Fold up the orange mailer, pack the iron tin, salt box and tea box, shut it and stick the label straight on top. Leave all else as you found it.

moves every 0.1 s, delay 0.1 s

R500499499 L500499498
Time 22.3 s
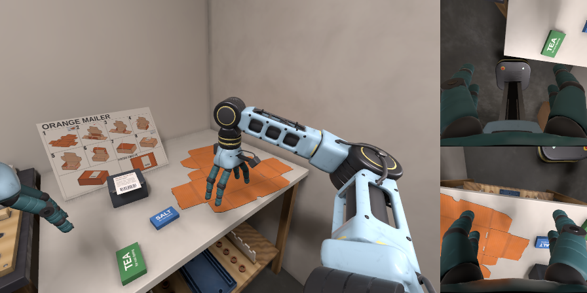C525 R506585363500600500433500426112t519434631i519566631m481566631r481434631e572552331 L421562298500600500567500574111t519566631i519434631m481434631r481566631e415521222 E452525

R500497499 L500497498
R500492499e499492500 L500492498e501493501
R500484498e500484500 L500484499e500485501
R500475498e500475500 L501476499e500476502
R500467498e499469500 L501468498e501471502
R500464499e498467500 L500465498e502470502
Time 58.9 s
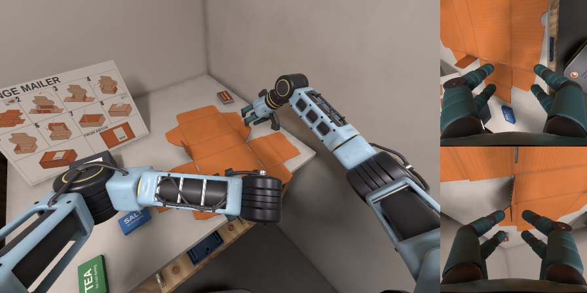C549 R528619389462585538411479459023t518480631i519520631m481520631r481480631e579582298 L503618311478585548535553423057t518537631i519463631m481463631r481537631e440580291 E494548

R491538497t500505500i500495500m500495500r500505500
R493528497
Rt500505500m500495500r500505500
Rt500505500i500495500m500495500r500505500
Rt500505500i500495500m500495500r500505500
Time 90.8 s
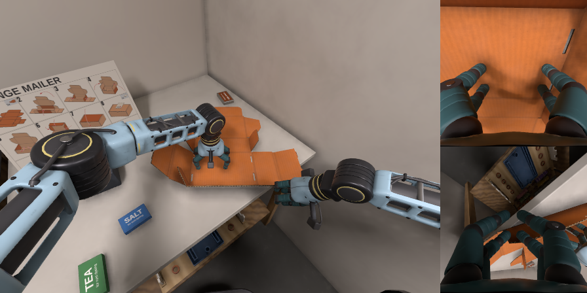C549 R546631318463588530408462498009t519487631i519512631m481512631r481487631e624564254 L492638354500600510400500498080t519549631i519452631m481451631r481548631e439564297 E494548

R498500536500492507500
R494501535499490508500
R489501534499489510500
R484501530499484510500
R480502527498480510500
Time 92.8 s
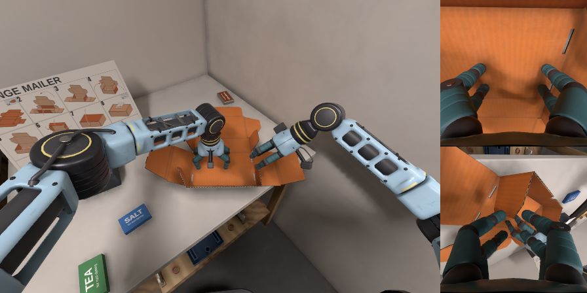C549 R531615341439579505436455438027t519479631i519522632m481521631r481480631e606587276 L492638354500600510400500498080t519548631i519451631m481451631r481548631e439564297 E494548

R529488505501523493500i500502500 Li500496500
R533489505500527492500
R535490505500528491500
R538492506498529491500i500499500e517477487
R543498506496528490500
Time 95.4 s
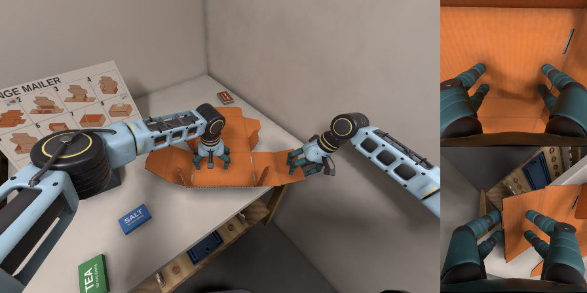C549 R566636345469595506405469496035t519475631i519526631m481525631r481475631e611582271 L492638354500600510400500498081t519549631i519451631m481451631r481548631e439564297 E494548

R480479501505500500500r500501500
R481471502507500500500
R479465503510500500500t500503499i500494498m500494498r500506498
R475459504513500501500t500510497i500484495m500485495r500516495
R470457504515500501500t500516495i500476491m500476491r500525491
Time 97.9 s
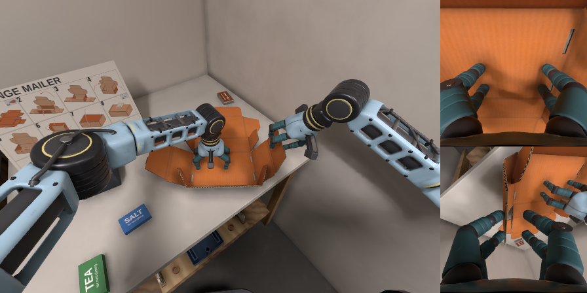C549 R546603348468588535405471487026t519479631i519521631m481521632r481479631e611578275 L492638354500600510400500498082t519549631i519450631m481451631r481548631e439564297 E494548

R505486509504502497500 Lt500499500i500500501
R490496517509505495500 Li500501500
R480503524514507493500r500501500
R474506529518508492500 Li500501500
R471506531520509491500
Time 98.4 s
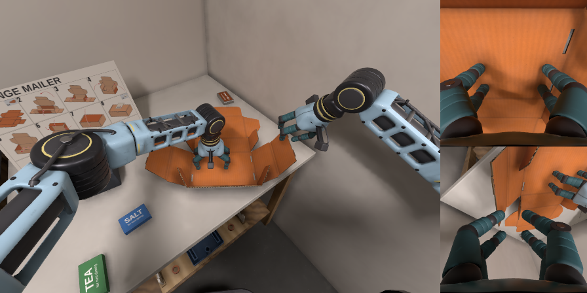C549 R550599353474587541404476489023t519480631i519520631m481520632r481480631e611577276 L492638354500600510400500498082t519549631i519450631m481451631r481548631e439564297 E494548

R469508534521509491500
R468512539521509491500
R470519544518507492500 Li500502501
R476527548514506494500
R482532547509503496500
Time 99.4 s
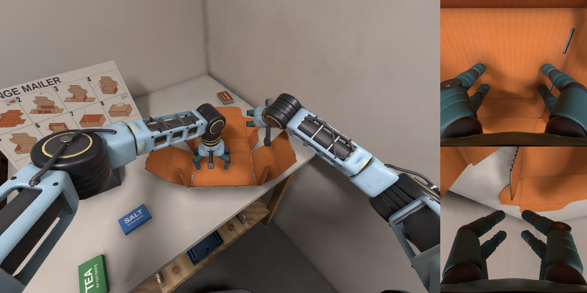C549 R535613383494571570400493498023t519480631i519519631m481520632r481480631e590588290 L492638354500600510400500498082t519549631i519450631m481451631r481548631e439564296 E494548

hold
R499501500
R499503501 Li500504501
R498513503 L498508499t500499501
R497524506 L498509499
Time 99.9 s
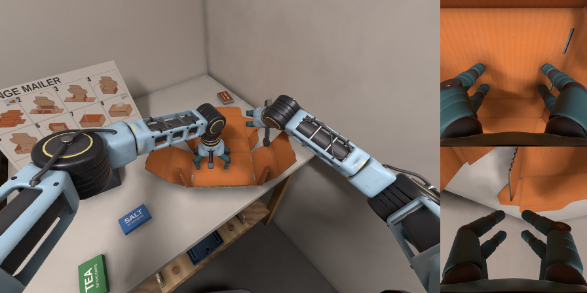C549 R535614384494570571400493498023t519480631i519519631m481520632r481480631e589588290 L492638354499600510400500498082t519549631i519450631m481451631r481548631e439564296 E494548

R496533508
R495536508t500505500i500494500m500494500r500505500 L498510499
R495527505500499499500 L498511499t500498500i500505501
R495516503t500505500i500494500m500494500r500505500
R495505501t500505500i500494500m500494500r500505500
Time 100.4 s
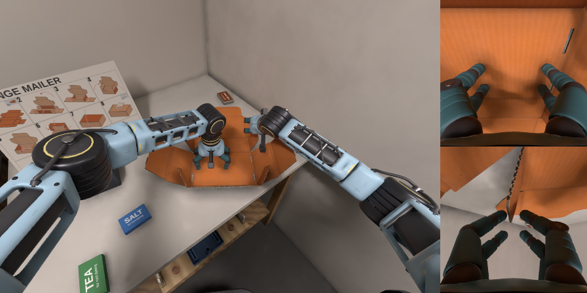C549 R533625386494571570400493498016t519484631i519516631m481516632r481484631e586591290 L492638354499600510400499498082t519549631i519450631m481451631r481548631e440564297 E494548

R496502500500500498500t500505500i500494500m500494500r500505500 Li500505502
R496500500t500505500i500494500m500494500r500505500 Li500506502
R496500500t500505500i500494500m500494500r500505500
R496499500500500498500t500505500i500495500m500494500r500505500
R496499500t500500499i500499500r500505500
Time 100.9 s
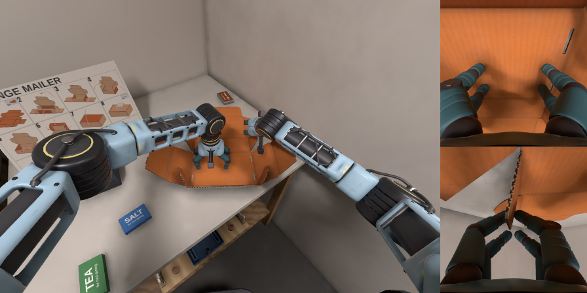C549 R532626387495571571400495498001t519491631i519508632m481508632r481490631e585592290 L492638354500600509400500498082t519549631i519450631m481451631r481548631e440565297 E494548

R495499500500500498500t500506497i500490495m500492496r500507497
R495499500t500516491i500476485m500478486r500521487 Li500507501
R495495496499500498500t500524486i500465474m500467474r500532476
R495490490497500497500t500526484i500463471m500465471r500535473 Lt499498501
R495487485495500497500
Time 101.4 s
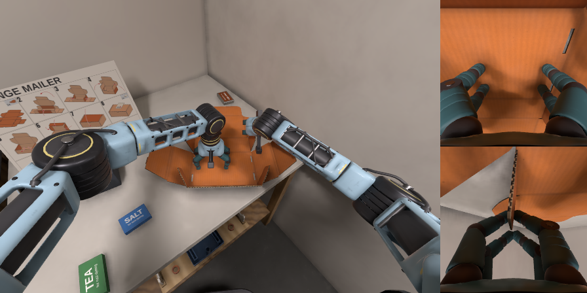C549 R531626386496571571400497498000t519493630i519506631m481504631r481494630e584591291 L492638354500600509400500498082t519549631i519451631m481451631r481548631e440564297 E494548

R496487482494500497500r500534474 L498511499
R497488480494500498500t500524485 Lt500497501i500507501
R498489479494500499500m500466472
R499492477494500500500
R500494476493500500500
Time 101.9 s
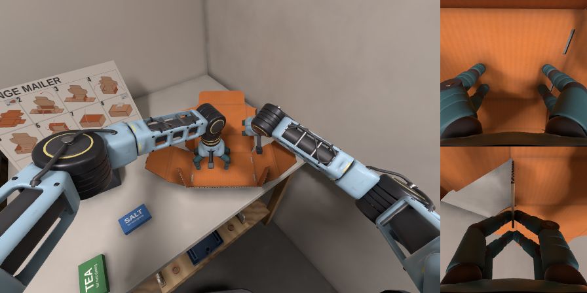C549 R530621380498575566400500498000t518493630i519506631m481504630r481494630e585590291 L492638353500600509400500499082t518550631i519451631m481451631r481548631e439564297 E494548

R500497476493500500500
R499499476493500500500 Lt500496501
R499502476493500499500
R499504476493500499500 Lt501496501
R500506477493500499500 Li500508502
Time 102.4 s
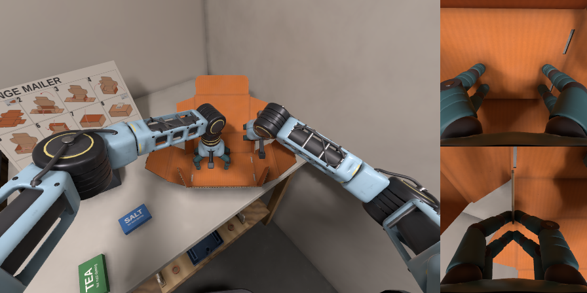C549 R530620371498579561400499498000t518493630i519506631m481504630r481494630e588590290 L492638354500600509400500499082t518549631i519451631m481451631r481548631e440565297 E494548

R499508477494500500500
R500509478495500500500
R500510479 L498509500t501499501i500505502m500497500r500503500
R500509484 L498499500
R499507490 L498488500t500493500i500509501m500507500r500494500
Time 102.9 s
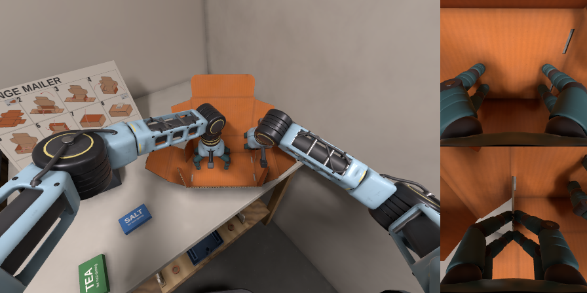C549 R530622363498583556400500498000t518493630i519506631m481504630r481494630e591591287 L492638354500600509400500499082t519549631i519451631m481451631r481549631e440565297 E494548

L498480498504499500500t500489500i500512500m500512500r500489500
L498474496507499500500t500490500i500509499m500512500r500489500
L499470493510499500500t500489500i500509499m500512500r500489500
L498468492512499500500t500488500i500511500m500512500r500488500e478476500
L498466492513500500500t500488500i500512500m500512500r500488500
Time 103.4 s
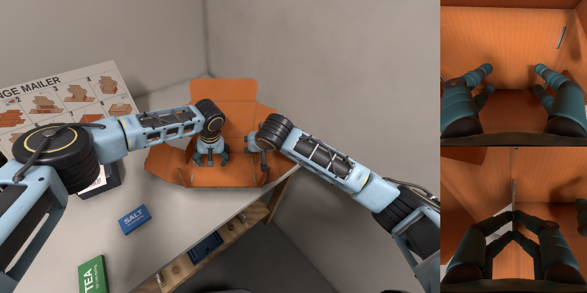C549 R530623360498583555400500498000t518493630i519506631m481504630r481494630e592591285 L492631352500599515400500499058t519537632i519462631m481462631r481539631e434560296 E494548

L498465492513500500500t500494500i500512500m500512500r500488500
L498466488512500500500t500494500i500506500m500505500r500494500
L496469483511500500500i500505500m500505500r500494500
L494476476t500488496i500515495m500515495r500485495
L492485469503500500500t500499500i500502500m500502500r500497500
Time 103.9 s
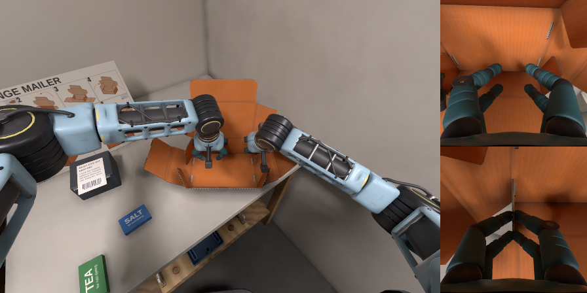C549 R530624360498583555400500498000t518493630i519506631m481504630r481494630e592592285 L491618349500595532400500498032t519524632i519476632m481475631r481525632e426551295 E494548

Ri499463471 L491492464499499500500
L491497462497499501500e483492494
Re500499503 L491498461496500501500t500502500
L491499461496500501500
Ri499463471 L490499461496500500500i500499500r500501500
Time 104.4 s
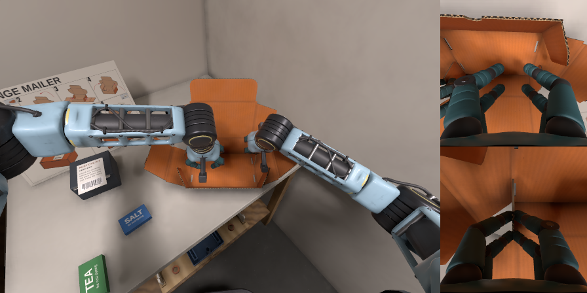C549 R530623360498583555400500498000t518493630i519506631m481504630r481494630e592591285 L488614336500594534400500498028t519522631i519478631m481478631r481521631e418547293 E494548

Ri499463471 L490500461496500500500
Ri499463471 L490500461495500500500
Ri499463471 L490501461
Rt501523486i499463470 L491504462495500500500
Ri499463470 L492510464
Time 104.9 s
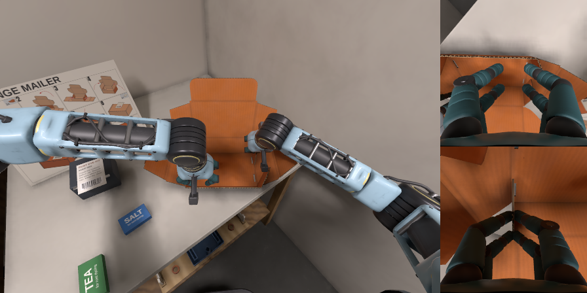C549 R530623360498583555400500498000t518493630i519506631m481504630r481494630e592591286 L485613321500595530400500498029t519523631i519477631m481478631r481522631e411546290 E494548

Ri498463470 L493523473e495508498
Ri498463470 L496535483498500501500
Ri498463470 L498540492
Ri498463470 L500536497
Ri498463470 L499522504499500500500
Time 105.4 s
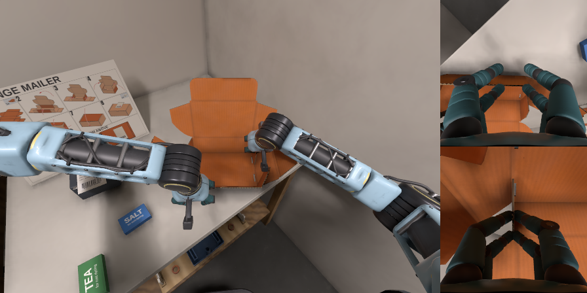C549 R530623360499583555400500498000t518493630i519506631m481504630r481494630e592590286 L482622311499596527400500498029t519523631i519477631m481478631r481522631e410549290 E494548

Ri498463470 L499508512
Ri498463470 L499498518
Ri498463470 L500494520
Ri498463470 L500495515
Ri498463470 L500494508
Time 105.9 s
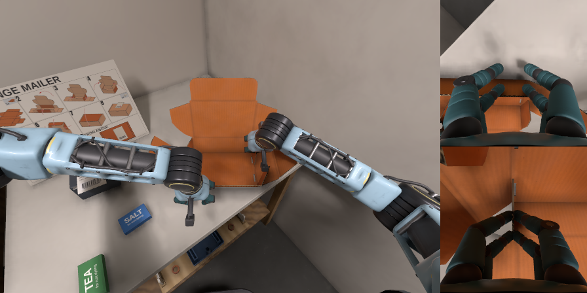C549 R530623360499583555400500498000t518493630i519506631m481504630r481494630e592590286 L482627316499597526400500498029t519523631i519477631m481478631r481522631e410552290 E494548

Ri498463470 L500484500
Ri498463470 L499472498
Ri498463470 L494468513499500500500e493484496
Ri498463470 L488472532e494485496
Ri498463470 L483477549497500500500
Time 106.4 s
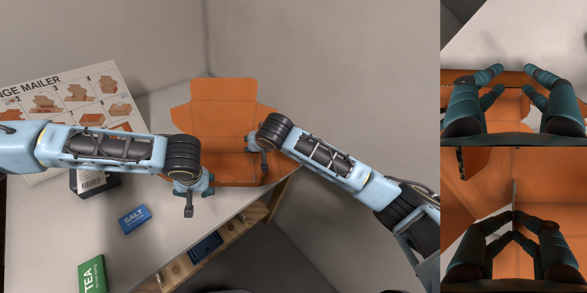C549 R530623360498583555400500498000t518493630i519506631m481504630r481494630e592590286 L482620318499597526400500498029t519523631i519477631m481477631r481522631e409549290 E494548

Ri498463470 L480480556497500500500
Ri498463470 L480480559497500500500
Ri498463470 L481481556498500500500
Ri498463470 L486486541499500500500
Ri498463470
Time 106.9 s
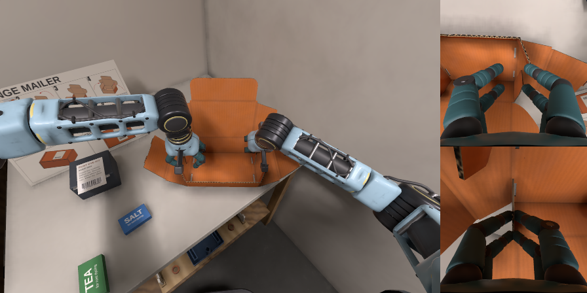C549 R530623360499583555400500498000t518493630i519506631m481504630r481494630e592591286 L475612339499598521400500498029t519523631i519477631m481477631r481522631e410546289 E494548

Ri498463470
Ri498463469
Ri498463469
Ri498463470
Ri498463470
Ri498463470
Ri498463470 L499500499
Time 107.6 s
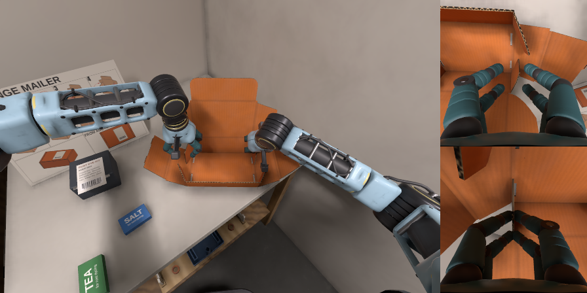C549 R530623360498583555400500498000t518493630i519505631m481504630r481494630e592591286 L473610345499598521400500498029t519523631i519477631m481477631r481522631e411546290 E494548

Ri498463470
Ri498463470
Ri498463470
Ri498463470
Ri498463470
Ri498463470
Ri498463470 L496505501498501500500
Ri498463470 L489516505496503500500
Ri498463469 L486528508494504500500
Ri497463469 L488537509492503500500e507517504
Ri497463469 L493541508491502500500e514518508
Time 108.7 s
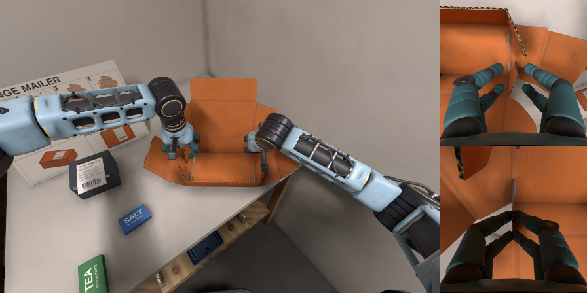C549 R530623360498583555400500498000t518493630i519505631m481504630r481494630e592591286 L470613346500598518400500500029t519523631i519477631m481477631r481522631e410548290 E494548

Ri497463469 L497543507490501500500
Ri497463469 L502536505492500500500t500497500i500505499m500505499r500495499
Ri497463469 L508524502t500491497i500516495m500515495r500485495
Ri497463469 L514511500t500496499i500507498m500506498r500493498
Ri497463469 L517503499t500491497i500514495m500514495r500486495
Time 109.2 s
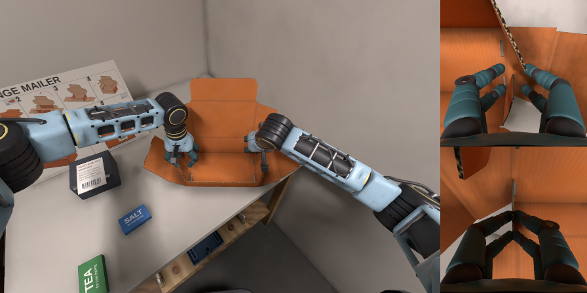C549 R530623360499583555400500498000t518493630i519505631m481504630r481494630e592591286 L469629348500600505400500502020t519519630i519483630m481483630r481517630e416556293 E494548

Ri497463469 L516500499t500485494i500521490m500521490r500479490
Ri497463469 Lt500477488i500531480m500531480r500469480
Ri497463469 L505500500501500500500t500483491i500523484m500526483r500473482
Ri497463469 Li500521486
Ri497463469 L500500499501500500500t500485492
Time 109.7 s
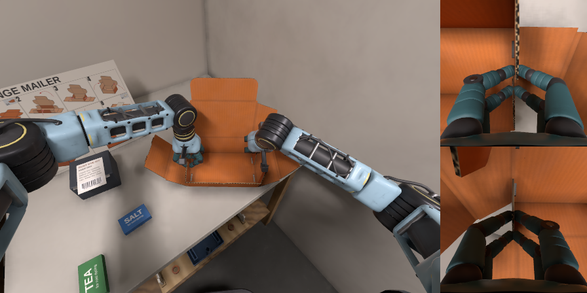C549 R530623360499583555400500498000t518493630i519505631m481504630r481494630e592591286 L474630348500600505400500502000t519509627i519496625m481494626r481507627e420557294 E494548

Ri497463469 L500499499501500500500
Rt501523487i497463469
Ri497463469 L500499499501500500500
Ri497463469
Ri497463469 L500500499502500500500
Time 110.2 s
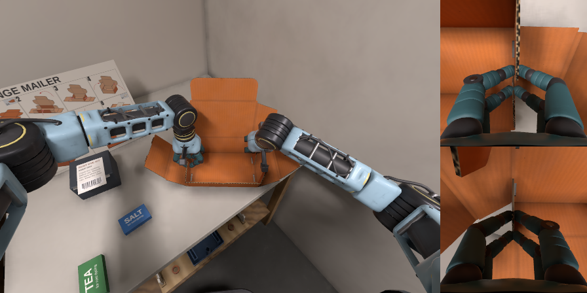C549 R530623360499583555400500498000t518493630i519505631m481504630r481494630e592591286 L474630349500600507400500502000t519509627i519496625m481494626r481506627e420557294 E494548

Ri497463469
Ri497463469
Ri497463469
Ri497463469
Ri497463469
Ri497463469
Ri497463469 Lt500489495i500516491m500520488r500480488
Ri497463469 L500499500499500500500t500496498i500506497m500507496r500493496
Ri497463469 L500499501t500501500i500499500m500499500r500501500
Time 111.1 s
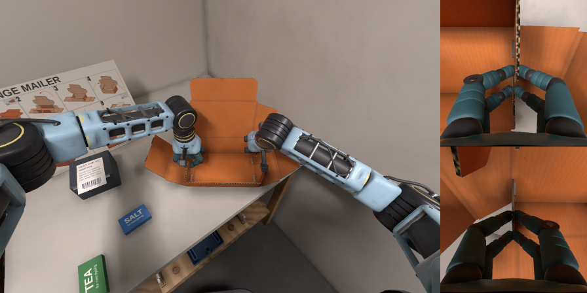C549 R530623360499583555400500498000t518493630i519505631m481504630r481494630e592591286 L474630348500600508400500502000t519510627i519496625m481494626r481507627e420557294 E494548

Ri497463469 L500499502498500500500t500503500i500497500m500497500r500503500
Ri497462469 L500499502t500504503i500496503m500498502r500502502
Ri497462469 Lt500493498i500511496m500513495r500486494
Ri497462469 L500500500t500483493i500524486m500526486r500473485
Ri497462469 L500500500501500500500t500480489i500527481m500529481r500471480
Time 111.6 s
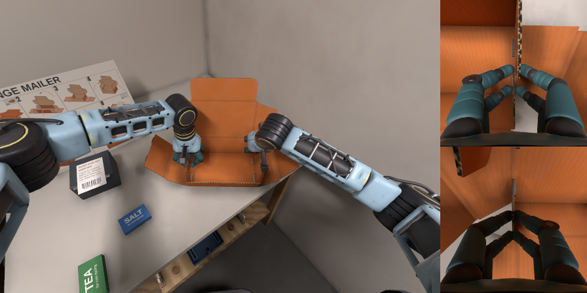C549 R530623360499583555400500498000t518493630i519505631m481504630r481494630e592591286 L474629349500600506400500502001t519512628i519495627m481492627r481508628e421557294 E494548

Ri497462469 Lt500482491i500524483
Ri497462469 L500500500502500500500
Ri497462469
Ri497462469
Ri497462469
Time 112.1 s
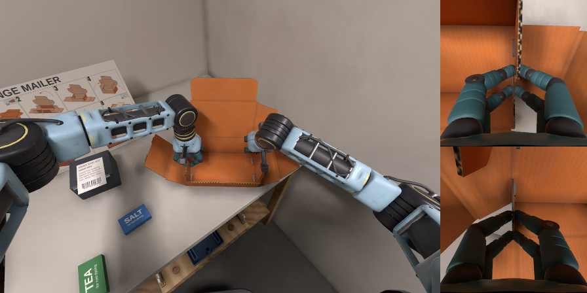C549 R530623360499583555400500498000t518493630i519505631m481504630r481494630e592591286 L474630350500600507400499502000t519510628i519497626m481494627r481507627e421557294 E494548

Ri497462469
Ri497462469
Ri497462469
Ri497462469
Rt501512494i498478487m500481488r500519489 L500500499502500499500
R500502500t500499500i500499500m500499500r500499500 L500500499506500499500
Rt500498500i500502500m500502500r500498500 L500501499507500500500
R500501500t500497500i500504500m500505500r500495500
Rt500490500i500512499m500515500r500488500
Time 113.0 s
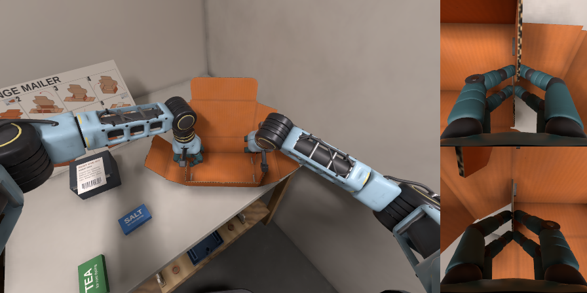C549 R530623360499584555400500498001t518490630i519507631m481504630r481493630e592590286 L474630350500599513400500502000t519510628i519497626m481494627r481507627e419556294 E494548

R499500501t500487500i500513499m500518500r500485500
R499498501t500492501i500509500m500512501r500489501
Rt500498501m500505501r500496501
R500492497t500498501i500504501m500503501r500497501
R500483490t500498500
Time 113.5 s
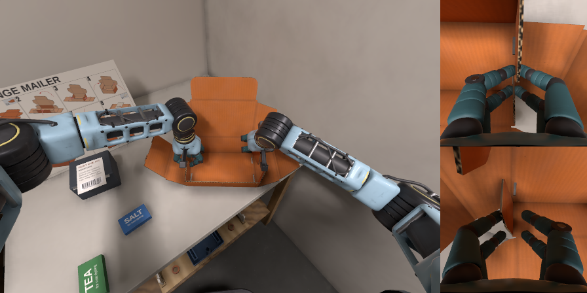C549 R530623360499584555400500498024t518479631i519519631m481520631r481480631e592590286 L474630350500599514400499501000t519510628i519497626m481494627r481507627e418556293 E494548

R502471481500501501500i500503500m500502500r500498500
R505461471501501502500m500502500r500498500
R512457463501502505500
R521459458502503508500
R535468462502502510500
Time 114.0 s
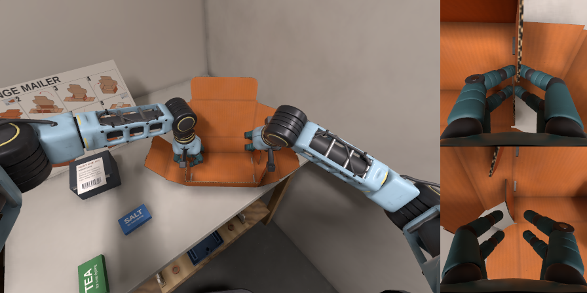C549 R532611351496583556400496499029t518477631i519523631m481523631r481477631e596588285 L474630350500599514400499501000t519510628i519497626m481494627r481507627e418556293 E494548

R548479472501500510500
R558488484500497509500
R564494492499495508500
R566497496498493507500
R566497498498493506500
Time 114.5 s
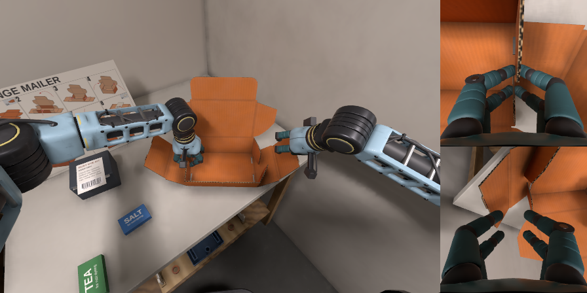C549 R552604343484581556401483497029t518477631i519523631m481523631r481477631e616576267 L474630350500599514400499502000t519510628i519497626m481494627r481507627e418556293 E494548

R562496499499493506500
R554495500500495505500
R541495501500497504500
R525497501
Lt500483491i500523484m500528480r500471480
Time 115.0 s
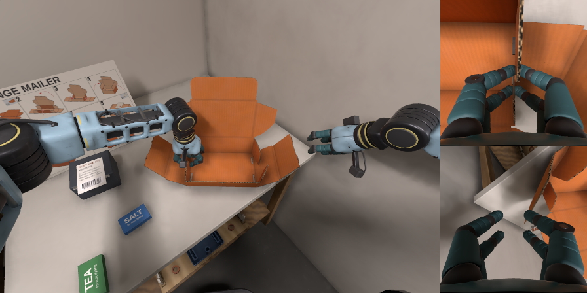C549 R573603343474581553403476489029t518477631i519523631m481523631r481477631e625542249 L474630350500599514400499502000t519510628i519497626m481494627r481507627e418556294 E494548

hold
R501499499500500500500
hold
hold
hold
R498519498495500500500 Lt500485492i500522485m500526481r500473481
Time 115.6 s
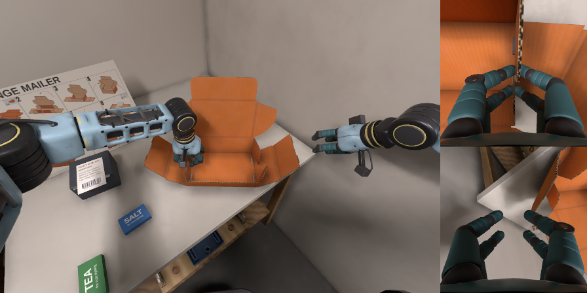C549 R575603343474581553404475489029t518477631i519523631m481523631r481477631e624539248 L474630350500599514400499502000t519510628i519497626m481494627r481507627e418556293 E494548

R496539497490501500500 Lt500486494i500520488m500524484r500475484
R497557498485501500500 Lt499488494i500518489m500523485r500477485
R497561499484501500500 Lt499488495i500517490m500522486r500478486
R491548499487501500500 Lt500489495i500516491m500521487r500478487
R481531499490500500500e490552517 Li500515491m500520487r500479487
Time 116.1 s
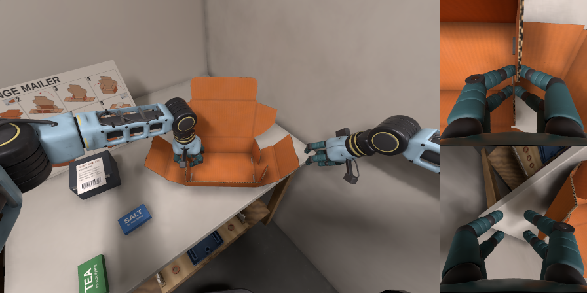C549 R574620343473587541404474494029t518477631i519523631m481523631r481477631e625554253 L474630350500599514400499501000t518510628i519497626m481494627r481507627e418556293 E494548

R470518500492500500500 Lm500520488r500479488
R461513500493500500500
R456510501493500501500 Lt500490496i500515492r500480488
R456504501494500502500t500499500i500501500m500501500 Li500514492m500519488
R460491501496499504500
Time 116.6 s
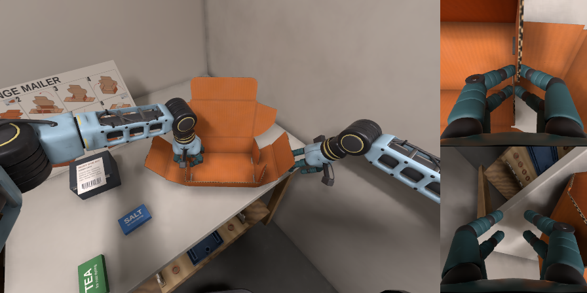C549 R562628343473591530404472497029t518477631i519523631m481523631r481477631e620573261 L474630350500599514400499501000t519511628i519497627m481494627r481507628e418556293 E494548

R464479500498498507500t500498500i500502500m500502500r500499500 L499501499501500499500
R465472500499498510500 L499501499505501499500
R465472500500498511500 L498502500510501499500
R466477500500498510500i500501500r500499500 L498503500516501500500
R470483500501499508500i500501500 L498504500519501500500
